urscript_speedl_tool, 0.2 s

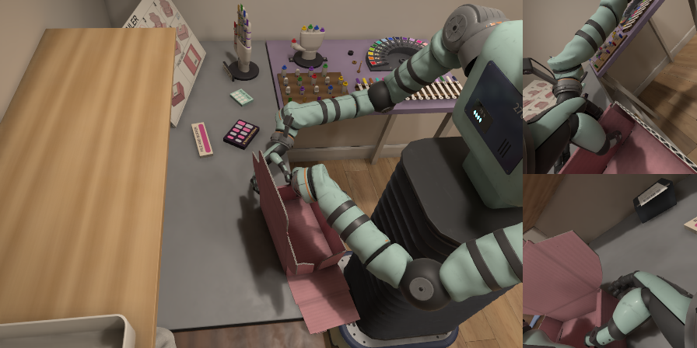R 68 767 593, 23 21 -95, -89 43 -12, 70, tips 12 -2 104, 18 81 105, 4 81 105. L 136 803 597, -6 100 4, 14 4 -99, 3, tips 16 -34 102, 15 -50 104, 3 -49 103. Base. Camera 837, 4 77 63, 100 -5 0

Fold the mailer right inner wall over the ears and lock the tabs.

speedl(in_tool([0.000, 0.000, 0.000, 0.00, 0.00, 0.00]), a=5) # right
rq_move(32) # right
set_thumb([0.000, 0.000, 0.000]) # right
set_index([0.000, 0.000, 0.000]) # right
set_middle([0.000, 0.000, 0.000]) # right
speedl(in_tool([-0.002, 0.001, -0.001, 0.00, 0.00, 0.00]), a=5) # left
rq_move(254) # left
set_thumb([0.000, 0.000, 0.000]) # left
set_index([0.000, 0.005, 0.001]) # left
set_middle([0.000, 0.000, 0.000]) # left
set_base([0.000, 0.000, 0.00])
